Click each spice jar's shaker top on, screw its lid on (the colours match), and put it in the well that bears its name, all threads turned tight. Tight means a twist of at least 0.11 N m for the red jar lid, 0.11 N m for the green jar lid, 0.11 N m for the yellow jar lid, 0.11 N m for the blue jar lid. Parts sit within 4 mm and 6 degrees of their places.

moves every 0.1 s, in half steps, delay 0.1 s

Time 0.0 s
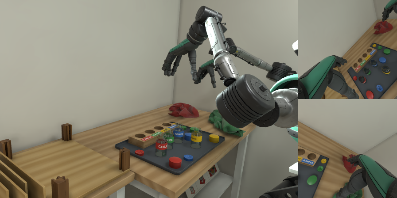C514 R574550550499600500440500580096t515488623i521606624m504606625r487607622l472604602e668532550 L531529465500600500561500421096t515512623i521394624m504394625r487393622l472396602e553530377

hold
B500503501
B500509505
B500518510
B500528514
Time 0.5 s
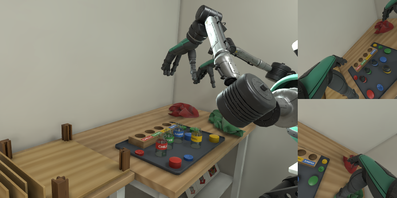C514 R570550547499600499438500579096t515488623i521606624m504606625r487607622l472604602e663532547 L528528461500600500562500422096t515512623i521394624m504394625r487393622l472396602e551530373

B500537518
B500543522
B500548525
B500552527
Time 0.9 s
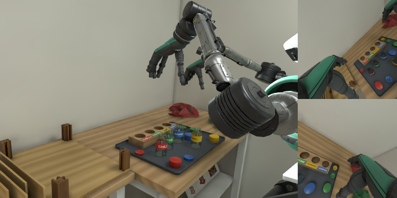C514 R545550526499600500433500574096t515488623i521606624m504606625r487607622l472604602e642532536 L510529437500600500568500426096t515512623i521394624m504394625r487393622l472396602e541530355

B500554528
B499555528
B499555528
B500552526
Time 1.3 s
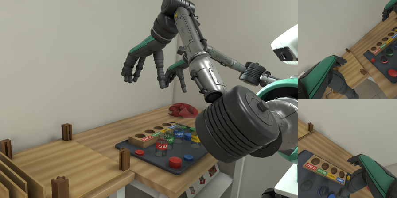C514 R523550504500600500427500569096t515488623i521606624m504606625r487607622l472604602e616532519 L494529413500600500573500432096t515512623i521394624m504394625r487393622l472396602e530530330

R502498499 B500547524
L503498503 B500542522
B500535518
B500527514
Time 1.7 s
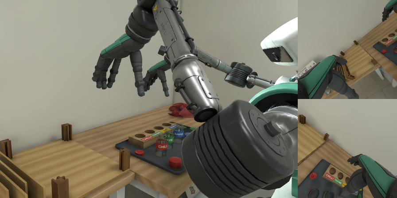C514 R504550482500600500423500564096t515488623i521606624m504606625r487607622l472604602e596532504 L481529389500600501577500437096t515512623i521394624m504394625r487393622l472396602e523530310

B500518509
B500509505
hold
hold
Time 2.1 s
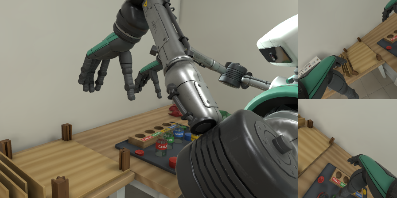C514 R499550476500600500422500562096t515488623i521606624m504606625r487607622l472604602e591532500 L478529383500600501578500438096t515512623i521394624m504394625r487393622l472396602e522530304

hold
hold
hold
E496501
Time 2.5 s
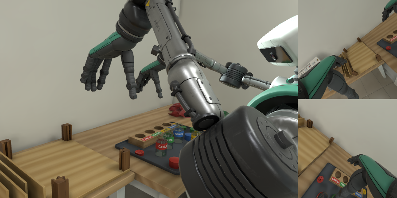C514 R500550477500600500422500563096t515488623i521606624m504606625r487607622l472604602e591532500 L479529384500600500578500438096t515512623i521394624m504394625r487393622l472396602e522530304

E477503
E446507
E413511
E389514
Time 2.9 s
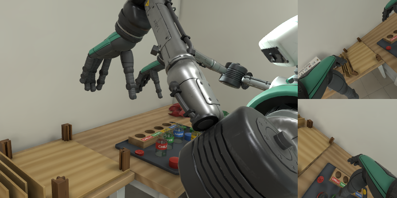C514 R500550477499600500422500563096t515488623i521606624m504606625r487607622l472604602e591532500 L479528384500600500578500438096t515512623i521394624m504394625r487393622l472396602e522530304

E382515
E393513
E421510
hold
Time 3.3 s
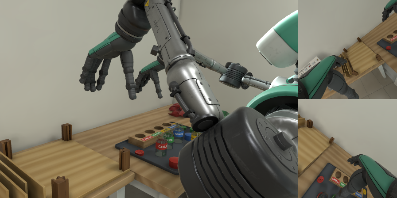C514 R500550477500600500422500563096t515488623i521606624m504606625r487607622l472604602e591532500 L479529384500600500578500438096t515512623i521394624m504394625r487393622l472396602e522530304

hold
hold
hold
hold
hold
